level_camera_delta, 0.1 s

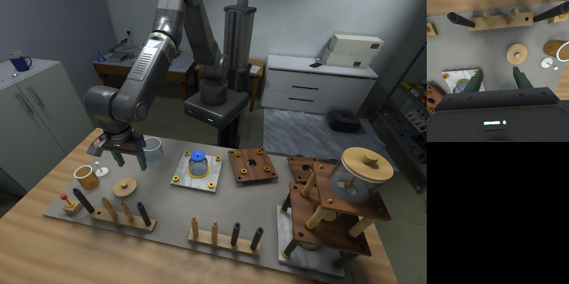R -250 477 412, 0 100 0, -98 0 20, 67. Base. Camera 655, 1 67 74, 100 -2 0

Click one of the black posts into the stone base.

R450494474500500501500 B500500500
